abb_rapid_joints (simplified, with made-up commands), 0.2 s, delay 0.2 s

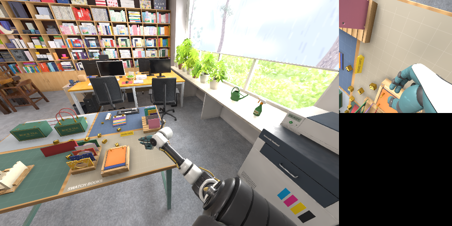R joints 12 28 99 41 -66 136, 575 -329 137, 80 58 -18, 6 -37 -93, 12, tips 15 33 124, 24 60 125, 7 61 125, -10 40 66, -21 39 60. Torso joints 428. Base. Head -46 32. Camera 55 -69 712, 59 -60 -54, -72 -70 0
MoveAbsJ [12.3,27.8,98.6,40.7,-65.8,136.5], v10, fine, tool0;
g_MoveTo 12.5;
Set_thumb [15.3,33.2,124.0];
Set_index [23.6,60.4,125.3];
Set_middle [6.6,61.0,125.0];
Set_ring [-9.8,40.5,65.8];
Set_little [-21.4,39.1,59.6];
Set_torso [428.0];
Set_base [0.0,0.0,0.0];
Set_head [-45.8,32.3];

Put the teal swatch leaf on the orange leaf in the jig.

MoveAbsJ [21.3,34.0,87.8,34.6,-71.8,114.1], v300, fine, tool0;
g_MoveTo 12.4;
Set_index [23.4,61.0,125.2];
Set_middle [6.6,61.3,125.0];
Set_ring [-9.9,40.5,65.3];
Set_little [-21.5,39.3,59.0];
Set_base [0.0,-0.2,0.0];
Set_head [-45.6,32.3];
